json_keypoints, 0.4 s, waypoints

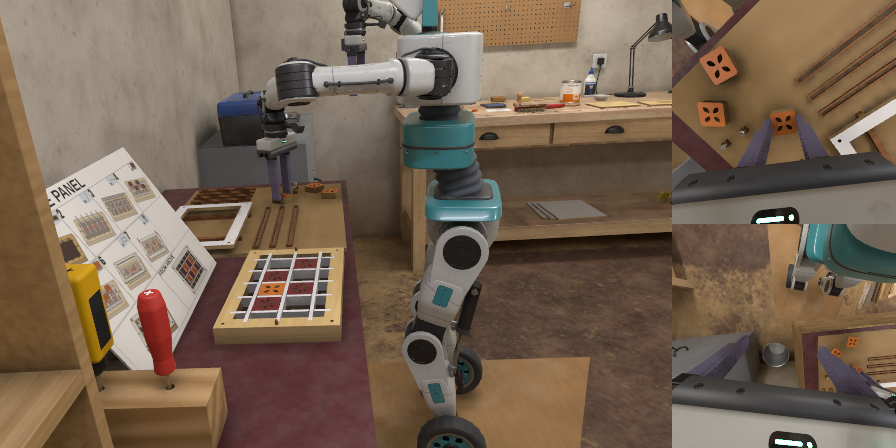R 310 -208 281, 0 0 -100, 0 100 0, 128. L 473 140 34, 0 0 -100, 26 97 0, 44. Base. Camera -19 1447 450, 23 -91 -35, -97 -23 -5
{"right": {"points": [309.8, -208.1, 401.1, 309.8, -282.0, 281.1, 309.8, -134.0, 281.1]}, "left": {"points": [473.2, 140.0, 153.7, 481.2, 170.3, 33.6, 465.0, 108.9, 33.9]}, "base": [0.0, 0.0, 0.000]}

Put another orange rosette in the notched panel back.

{"right": {"points": [309.7, -208.0, 401.2, 309.7, -282.0, 281.2, 309.7, -134.0, 281.2]}, "left": {"points": [472.3, 140.3, 166.0, 479.0, 165.9, 45.9, 465.2, 114.0, 46.1]}}
